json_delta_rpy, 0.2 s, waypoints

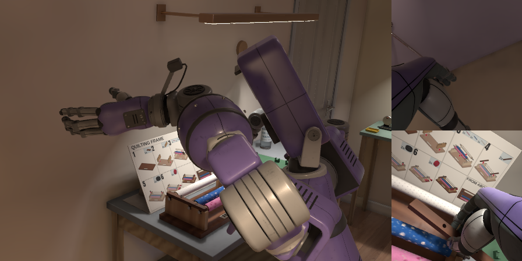R 411 -537 165, -12 15 -98, 95 -29 -15, 12, tips 15 32 124, 21 60 125, 4 59 125, -12 58 122. L 408 301 589, 96 -27 -1, -26 -93 28, 96, tips 15 12 123, 21 -106 124, 4 -106 125, -13 -107 122. Base. Camera -158 945 805, 43 -85 -30, -88 -46 4

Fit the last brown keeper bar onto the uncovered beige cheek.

{"right": {"position": {"x": 11.6, "y": -15.8, "z": -0.3}, "rotation": {"roll": 2.2, "pitch": 5.1, "yaw": -12.6}, "grip": 0.01, "thumb": {"thumb_x": 0.0, "thumb_y": 13.2, "thumb_z": -4.1}, "index": {"index_x": -0.7, "index_y": -6.8, "index_z": -2.6}, "middle": {"middle_x": 0.2, "middle_y": -4.3, "middle_z": -1.7}, "ring": {"ring_x": 0.1, "ring_y": -1.3, "ring_z": -0.4}}, "left": {"position": {"x": -0.3, "y": 0.3, "z": 0.3}}, "base": {"forward": -0.1, "left": -0.1, "turn_left": 0.0}}
